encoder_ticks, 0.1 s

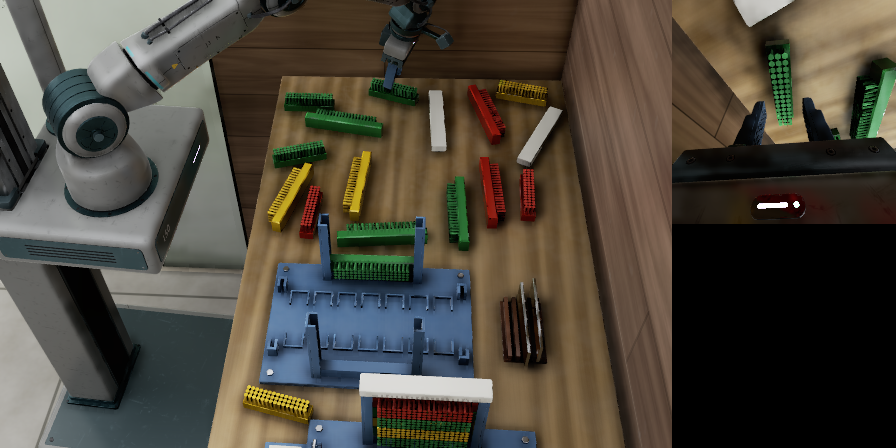R joints -38 67 11 57 0 64 58, 514 469 862, -20 4 -98, -25 -97 1, 42. Torso joints 565. Base. Camera 636 -889 1928, -13 65 -75, 99 15 -4
1618,2805,2170,2692,2045,2776,2702,42,565,0,0,2048

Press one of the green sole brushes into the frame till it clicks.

1616,2839,2168,2674,2044,2761,2698,42,564,0,0,2048
